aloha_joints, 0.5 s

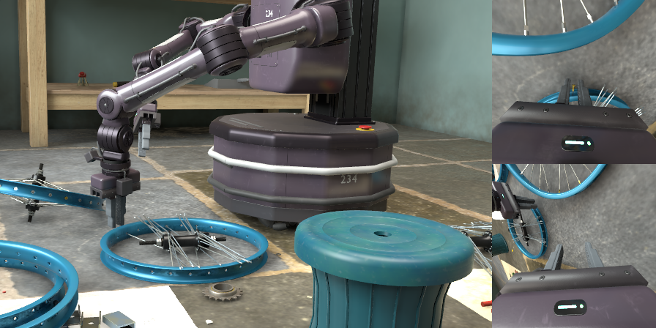R joints 72 78 -96 119 -44 4 -49, 404 -200 163, 16 52 -84, -3 -85 -53, 42. L joints 77 12 -111 58 -60 5 -108, 544 78 37, -2 -8 -100, -91 -40 6, 13. Torso joints 26. Camera 858 1514 456, -41 -90 -18, -91 41 4
[1.338, 0.213, -1.940, 1.005, -1.047, 0.094, -1.880, 0.12, 1.252, 1.364, -1.669, 2.085, -0.768, 0.078, -0.856, 0.39, 0.026]

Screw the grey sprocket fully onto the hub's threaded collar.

[1.471, 0.296, -1.875, 1.174, -1.173, 0.107, -1.820, 0.12, 1.252, 1.364, -1.669, 2.085, -0.768, 0.079, -0.856, 0.39, 0.026]
